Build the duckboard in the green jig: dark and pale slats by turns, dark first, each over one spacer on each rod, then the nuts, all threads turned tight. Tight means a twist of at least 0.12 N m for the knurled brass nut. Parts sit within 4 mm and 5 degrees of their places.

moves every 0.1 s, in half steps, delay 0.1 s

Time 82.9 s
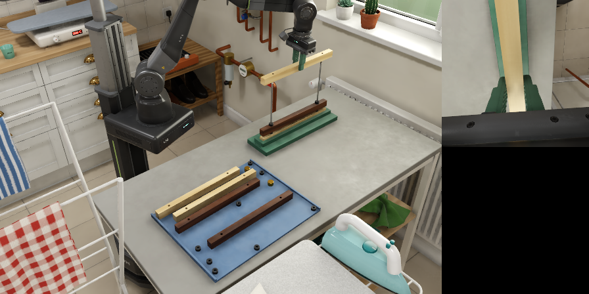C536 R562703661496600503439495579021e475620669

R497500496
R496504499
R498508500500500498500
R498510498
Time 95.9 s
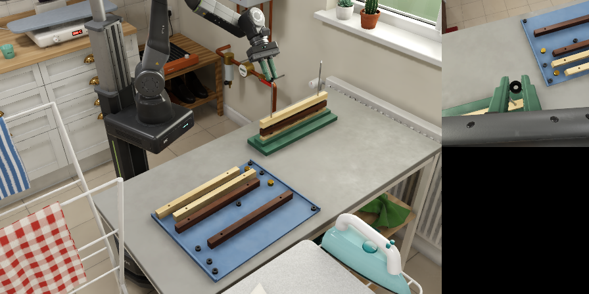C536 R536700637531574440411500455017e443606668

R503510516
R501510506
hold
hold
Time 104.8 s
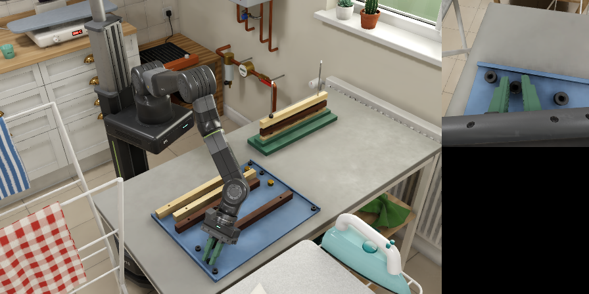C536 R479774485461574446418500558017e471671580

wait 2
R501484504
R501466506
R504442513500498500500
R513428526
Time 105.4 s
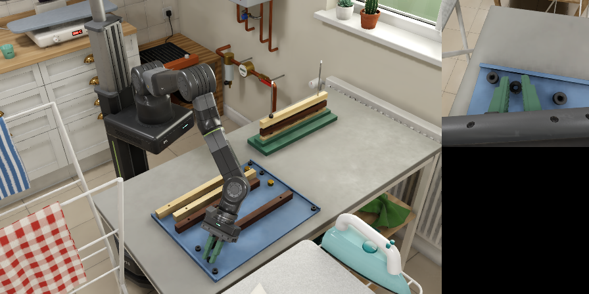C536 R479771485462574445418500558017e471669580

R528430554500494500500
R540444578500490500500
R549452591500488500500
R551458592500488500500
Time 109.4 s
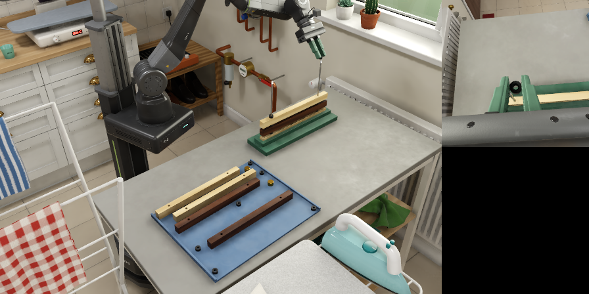C536 R588699678540574447420500440017e480627689

R499510504
hold
hold
hold
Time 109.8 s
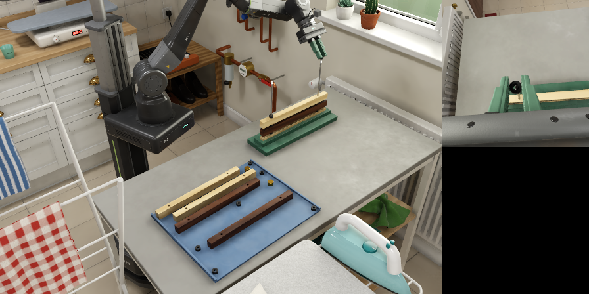C536 R589701680541574447421500439017e481628690

hold
hold
R495496497
hold
R497498496
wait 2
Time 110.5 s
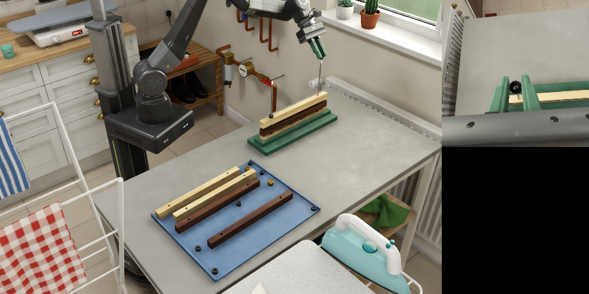C536 R588701679541574447421500439017e481627690

R498504498
R498510498
R498522498
R498536498
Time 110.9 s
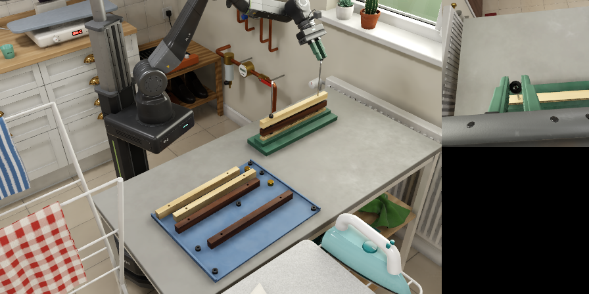C536 R589704679541574447421500439017e481628690

R498564498
R498590498
R498604498
R498606498
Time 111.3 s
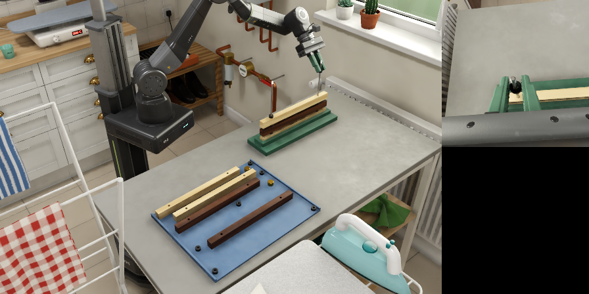C536 R589719679541574447421500439017e485632691

R496600499
R496588501
R498562500
R498536498500500500510
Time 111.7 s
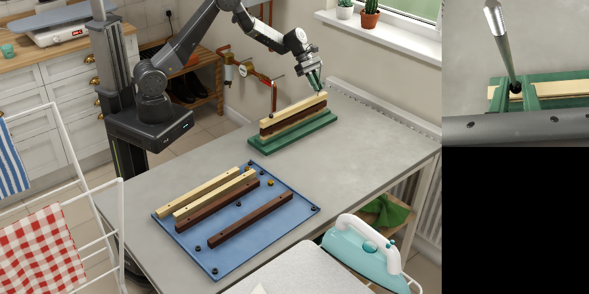C536 R589741679541574447421500439017e494642694

R496516499
R496506499
R498502500
hold
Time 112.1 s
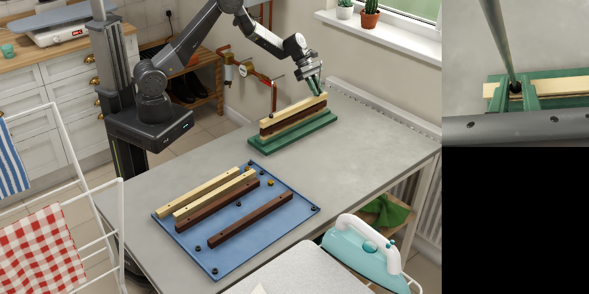C536 R589744679541574447421500439027e495643694

hold
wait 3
R489492508
R479486520
R465480533502500500500
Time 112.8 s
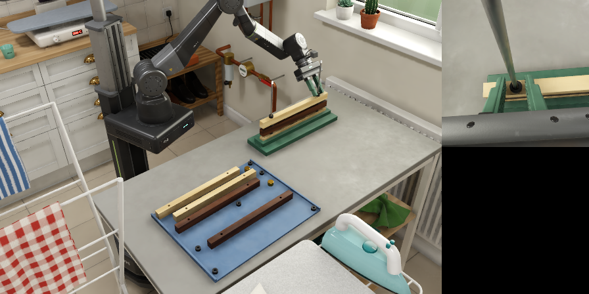C536 R588743681541574447421500439027e494642695

R453480533502502502500
R439490509502506502500
R425502481505510503504
R412510461507516505500
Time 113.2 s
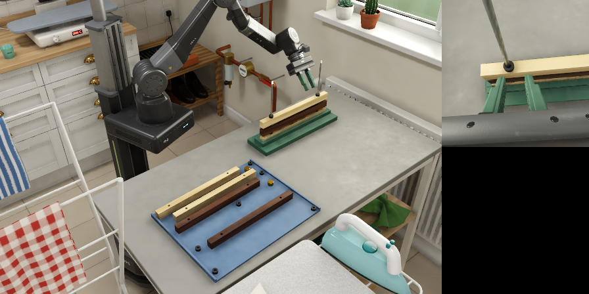C536 R577741684539575447419500441027e487635696

R402514451507520505500
R399516447507522505500
R399514445509524506500
R402514440511526506500
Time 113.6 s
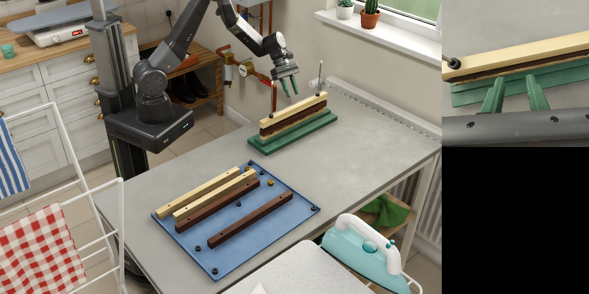C536 R559743676530579446412500452031e482630692

R405516436513526506500
R407516433513528506500
R410514431513530506500
R414514428513530504500
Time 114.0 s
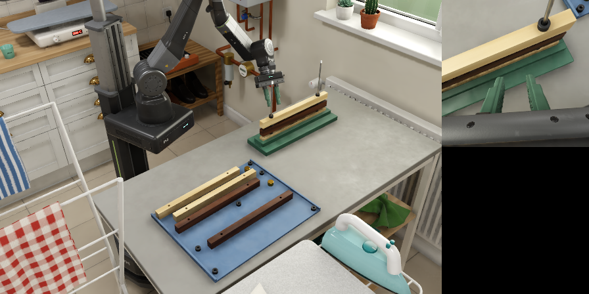C536 R538747662517585449405501470031e476623685

R417516423515530503500
R423516420515532503500
R426514418514532501500
R432514415514532501500
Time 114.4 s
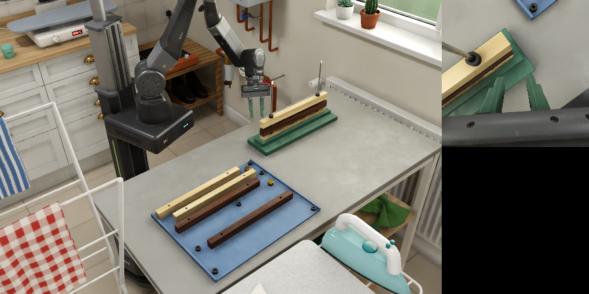C536 R521750646504590457400500492031e473619675

R435514412516534499500
R441514409516534497500
R445512406514532498500
R452512405514532498500
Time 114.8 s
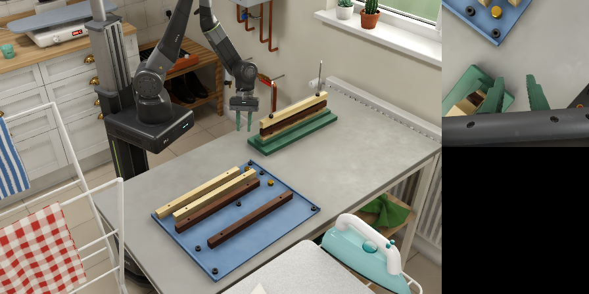C536 R505754625494595470402500520031e470617657

R458512404513532496500
R462512401513530496500
R466512400511530496500
R471510397511530494500
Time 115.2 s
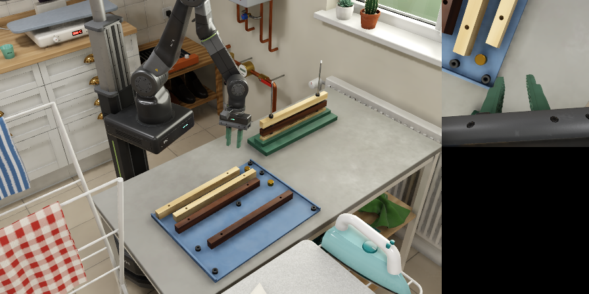C536 R498757606492598481408500540031e470618645

R477510396511528494500
R479510396509526494500
R479510396509526492500
R481510396507524493500
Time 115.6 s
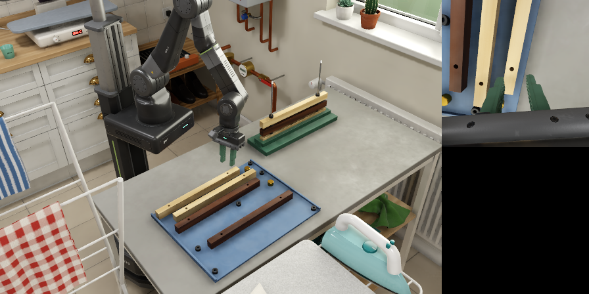C536 R492759584493599491419500559031e468623628

R481510396507522493500
R482510398507520495500
R480508402505518495500
R483510418503514495500
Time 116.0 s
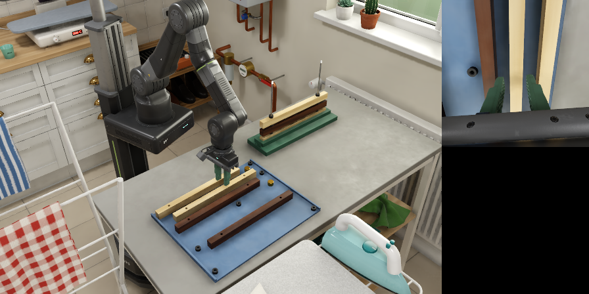C536 R488762558498600499431499573031e464631609

R487514439501510496500
R494518465
R498518486
R500510498
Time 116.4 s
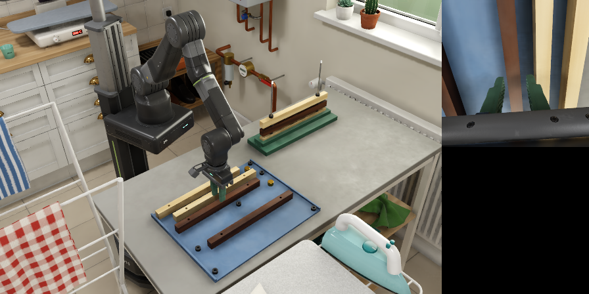C536 R486765547500600501436500577031e463635602

hold
hold
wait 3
R501500504
hold
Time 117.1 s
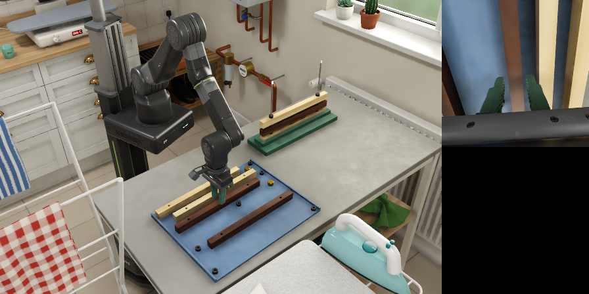C536 R486767546500600500436500577031e464636601

R501498504
hold
R500498502
hold
R500506502
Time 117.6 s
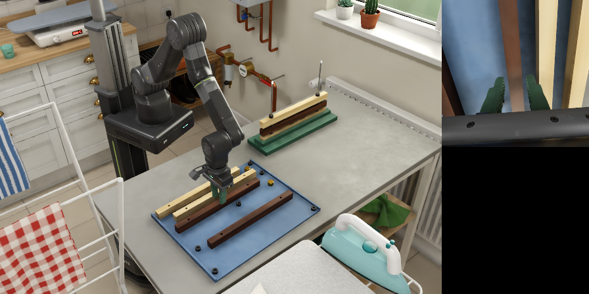C536 R486767547500600500436500577031e464636602

R500518502
R500528502
R500530502
R498524502500500500469
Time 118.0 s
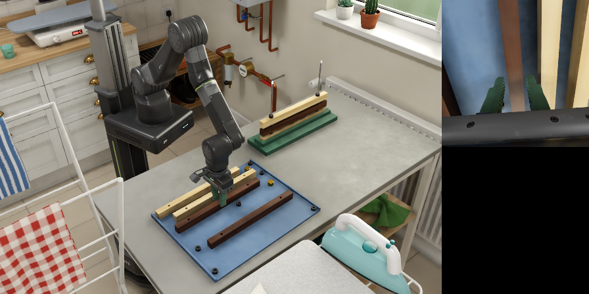C536 R486771547500600500436500577031e465639600

R500514502
hold
hold
R498500502
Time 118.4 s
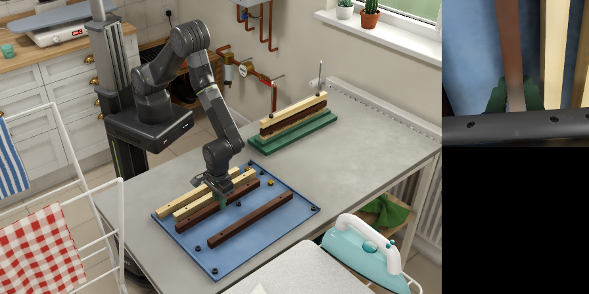C536 R486774547500600500436500577022e467641598

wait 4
R498486502
R501468504
R504440509
R512422520
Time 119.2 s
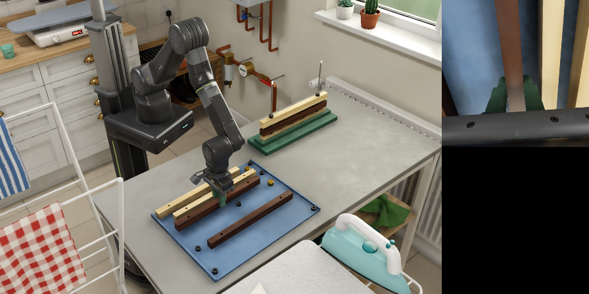C536 R486770547500600500436500577021e466639600

R529422546
R545434569
R554442584500502500500
R554444586
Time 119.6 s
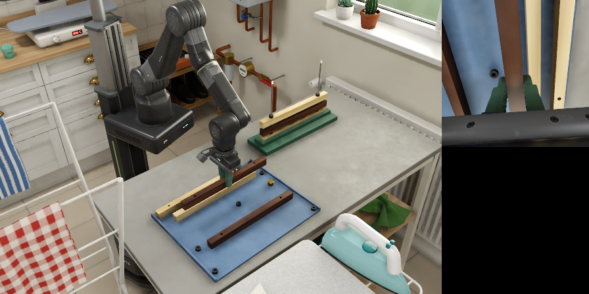C536 R494755558500600500436500577021e464629611

R554444586500500500500
R554446586
R554446586500500500500
R554444586
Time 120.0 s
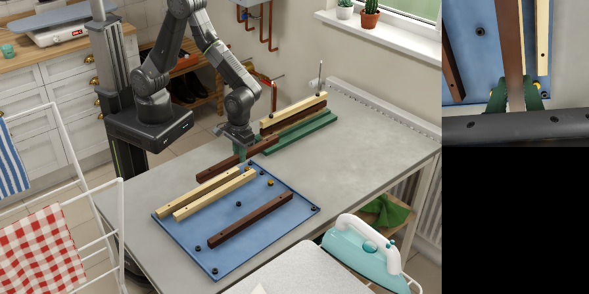C536 R507742579500600499437500577021e464619630

R554444586500502500500
R554444586
R554446584
R554444584
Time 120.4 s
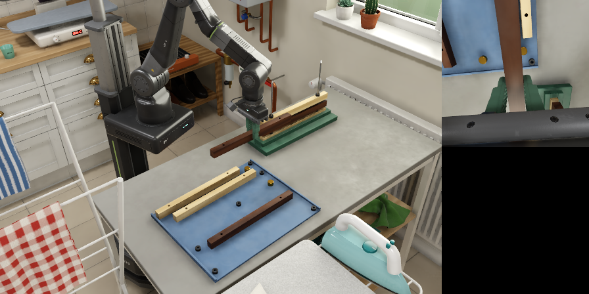C536 R518732595499600499437501578021e462616640

R554446584500500500500
R554444584
R554446584500502500500
R554446584498502498500
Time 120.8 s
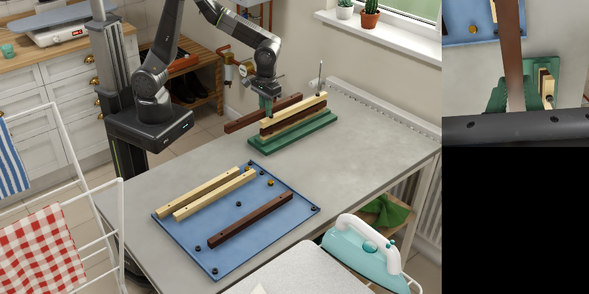C536 R530720613499600498438501578021e461613650

R554446586
R554446586
R554448586500500500500
R556450585500502498500
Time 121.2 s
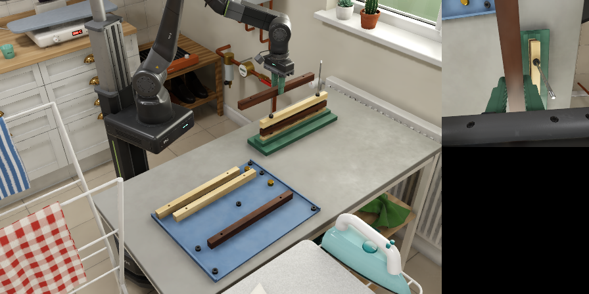C536 R543707634499600496438502579021e462613660

R556452585
R554454584500500498500
R551462580498500498500
R546472573
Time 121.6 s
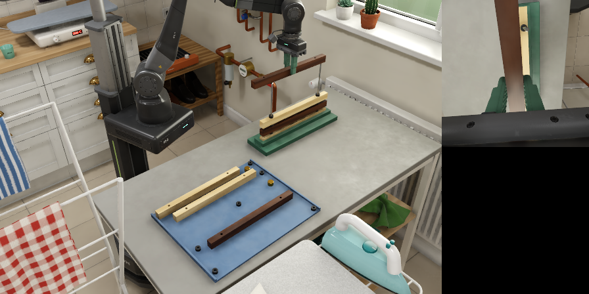C536 R554699650500600495439504579021e465614665

R535490557
R521508539
R510520521
R504520509
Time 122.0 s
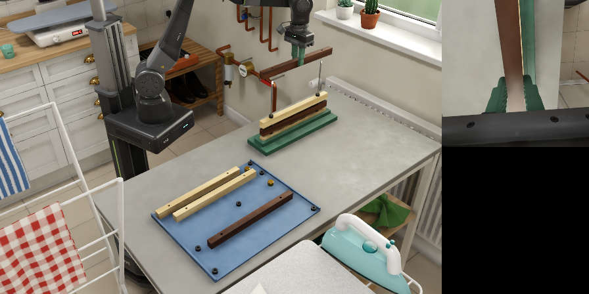C536 R562699661500600495439504579021e471617670

R500512502
hold
hold
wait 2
R496498499
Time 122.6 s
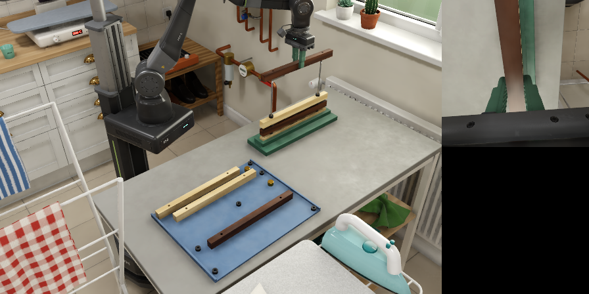C536 R562701662501600495439504579021e472618670

R493498497
R493496495
R495496497
hold
hold
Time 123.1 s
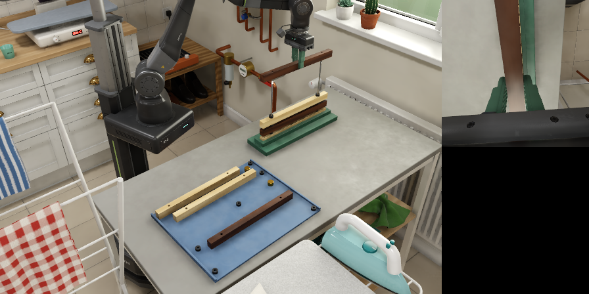C536 R562701661501600495439504579021e472618670

hold
R496502501
R498506500
R498508500
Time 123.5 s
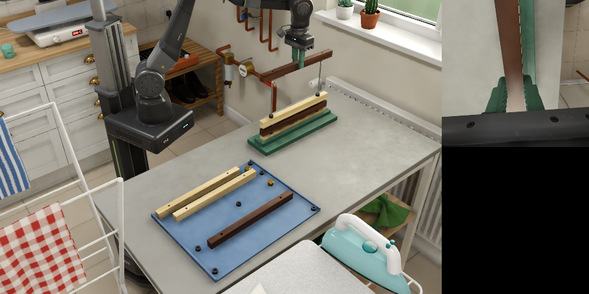C536 R562701661501600495439504579021e472618670

R498508498
R496508499
R496508499
R496508501
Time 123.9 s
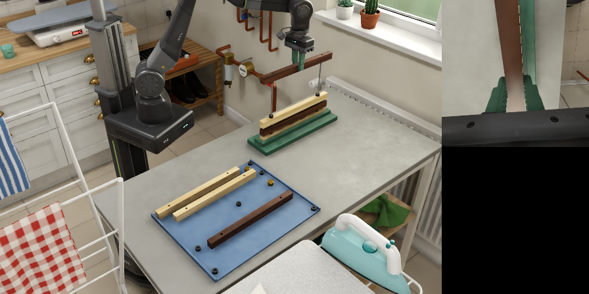C536 R562704661501600495439504579021e473619670

R496508501
R498508500
R498508500
R496510501
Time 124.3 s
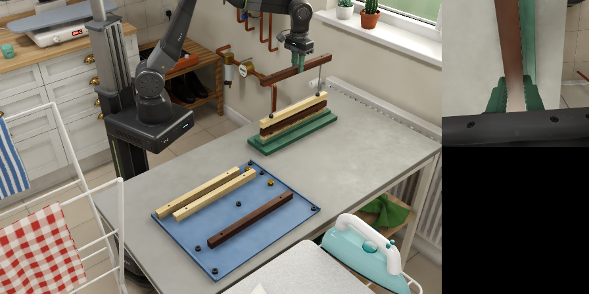C536 R562706661501600495439504579021e473619671

R496510501
R498508498
R498502498
hold
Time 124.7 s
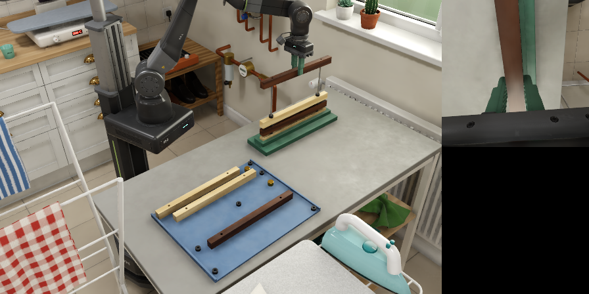C536 R562709661501600495439504579021e474619671

hold
R498508498502500500500
R498524498506500501500
R498550498506500501500
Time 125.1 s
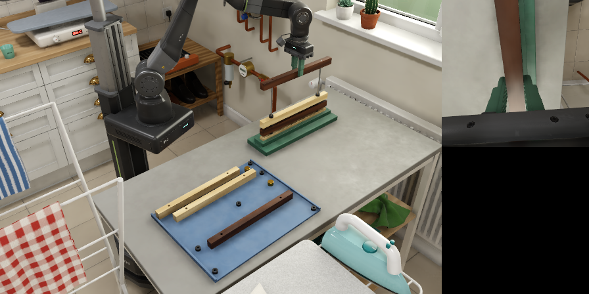C536 R562711661501600496439503579021e474620670

R496570499506500501500
R496586499
R496590499
R496582499
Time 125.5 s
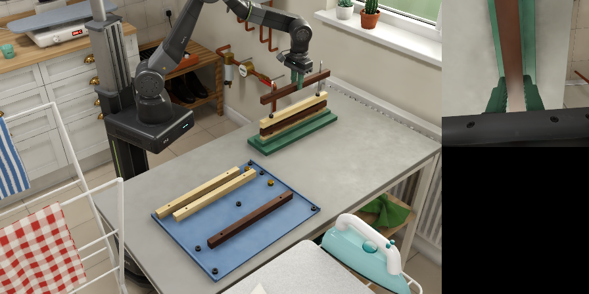C536 R562727661500600500439500579021e480623670

R496566499
R496544499
R498526500500500500510
R498512500
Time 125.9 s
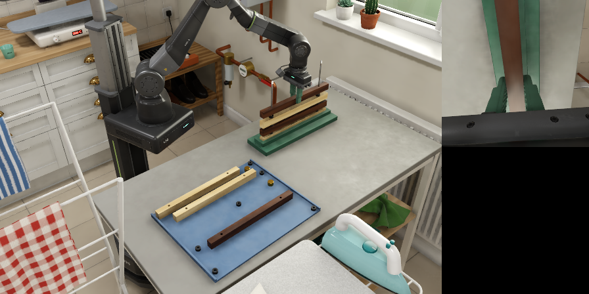C536 R562740661500600500439500579021e486628670

R498506500
hold
hold
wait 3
R496482499
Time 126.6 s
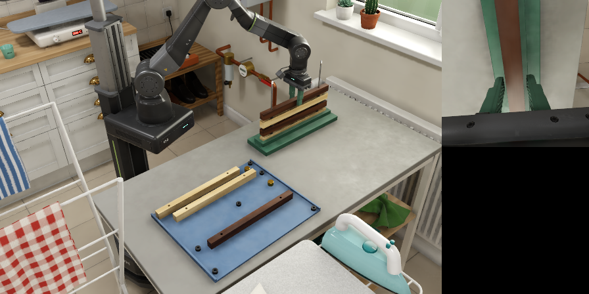C536 R562742661499600500439500579031e487629671

R496464499
R493436493500502500500
R488412488498504500492
R477400474496506503500
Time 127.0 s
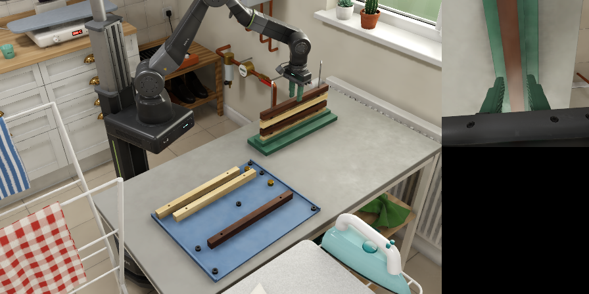C536 R561732660499600499440500580031e481624670

R464400460495510507500
R456406449496512509500
R449412444494512511500
R442424435494514511500
